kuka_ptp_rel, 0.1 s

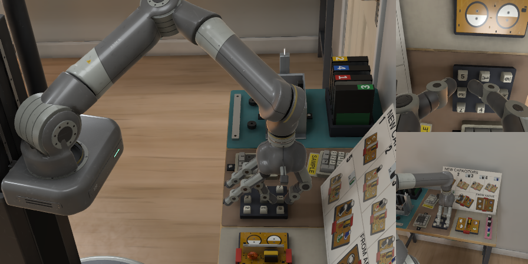R joints -64 67 -81 106 43 91 103, 580 103 61, 0 0 -100, -98 -22 0, 16, tips 0 -20 175, 30 125 157, 0 19 178, -30 124 157. Torso joints 687. Camera 812 -1008 1180, -28 73 -63, 95 30 -7

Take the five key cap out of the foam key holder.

PTP_REL {A1 -0.04, A2 0.03, A3 -0.01, A4 -0.03, A5 0.00, A6 0.01, A7 0.06}
GRIP(16.2)
